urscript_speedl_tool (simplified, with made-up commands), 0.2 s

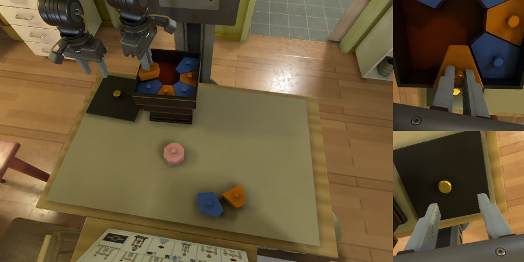R -322 542 499, 0 100 0, -98 0 20, 50. L -142 479 475, 1 100 2, -31 2 -95, 12. Base. Camera 696, 1 89 46, 100 -1 0

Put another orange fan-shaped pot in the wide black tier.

right: speedl(in_tool([0.000, 0.000, 0.000, 0.00, 0.00, 0.00]), a=5)
right: rq_move(139)
left: speedl(in_tool([-0.005, 0.001, 0.055, 0.02, 0.00, -0.02]), a=5)
left: rq_move(235)
set_base([0.000, 0.000, 0.00])
